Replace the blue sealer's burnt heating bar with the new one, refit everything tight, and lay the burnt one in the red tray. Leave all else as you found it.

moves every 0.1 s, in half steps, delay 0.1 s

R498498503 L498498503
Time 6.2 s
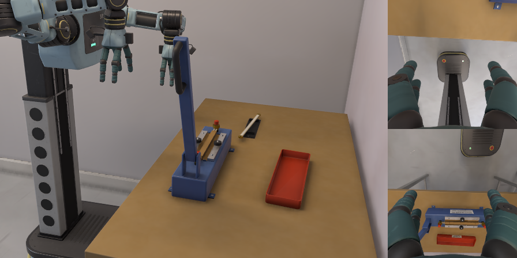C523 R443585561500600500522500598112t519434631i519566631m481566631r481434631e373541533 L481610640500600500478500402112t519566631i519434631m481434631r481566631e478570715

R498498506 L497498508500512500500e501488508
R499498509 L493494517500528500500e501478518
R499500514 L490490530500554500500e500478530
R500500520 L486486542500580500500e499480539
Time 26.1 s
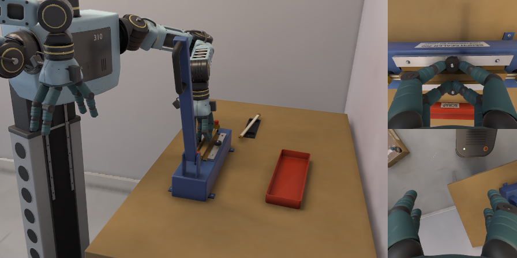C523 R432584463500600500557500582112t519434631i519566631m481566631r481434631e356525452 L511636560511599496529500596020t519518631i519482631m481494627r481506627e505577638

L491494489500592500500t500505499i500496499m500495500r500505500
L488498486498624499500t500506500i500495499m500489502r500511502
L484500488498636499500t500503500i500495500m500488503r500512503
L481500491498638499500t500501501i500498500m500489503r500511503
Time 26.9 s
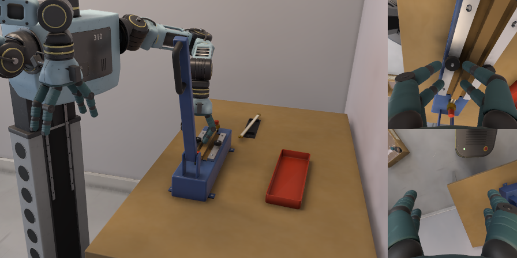C523 R432584463500600500557500582112t519434631i519566631m481566631r481434631e356525452 L506635557498599488599501489032t519524631i519475631m481478630r481522630e505575640

L482500511500638500500e506492495
L484500515500640500500
L487500518500640500500
L490498517500640500500
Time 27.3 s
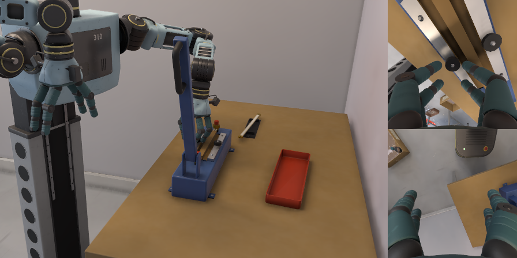C523 R432584463500600500557500582112t519434631i519566631m481566631r481434631e356525452 L503635559490599493558500419032t519524631i519475631m481476631r481524631e505574639

L494498518500640500500
L497498520500638500500
L502500521500638500500
L507500520500638500500
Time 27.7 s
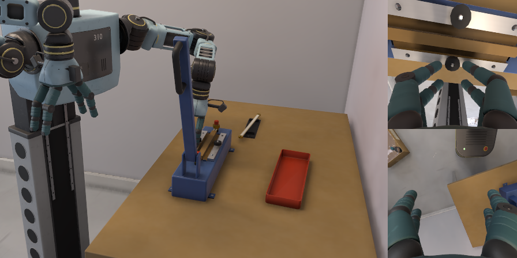C523 R432584463500600500557500582112t519434631i519566631m481566631r481434631e356525452 L502635562488599503478500403032t519524631i519475631m481476631r481524631e506575637

L511500515500640500500
L515498513500640500500
L515498511500640500500e506492492
L517500507500638500500
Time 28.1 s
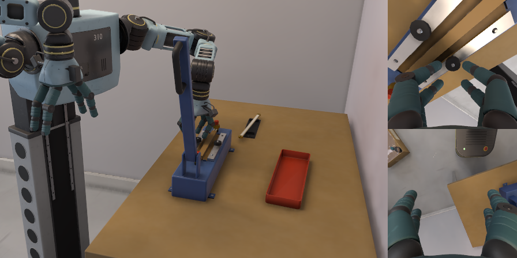C523 R432584463500600500557500582112t519434631i519566631m481566631r481434631e356525452 L505635565494599511412500452032t519524631i519475631m481476631r481524631e507575635

L518500503500638500500
L518500499500638500500
L516498495500640500500
L514500491500640500500
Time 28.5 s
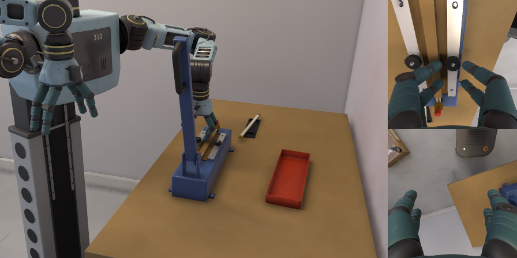C523 R432584463500600500557500582112t519434631i519566631m481566631r481434631e356525452 L508635565504599512406500534032t519524631i519475631m481476631r481524631e508574635

L514500488498638499500
L511502485498638499500
L506504485500630500500
L501504488501592498500
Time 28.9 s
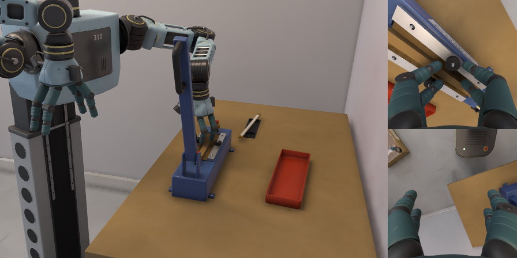C523 R432584463500600500557500582112t519434631i519566631m481566631r481434631e356525452 L511636563511599505453500588032t519524631i519475631m481476631r481524631e507573636

L501502496501548498500
hold
hold
hold
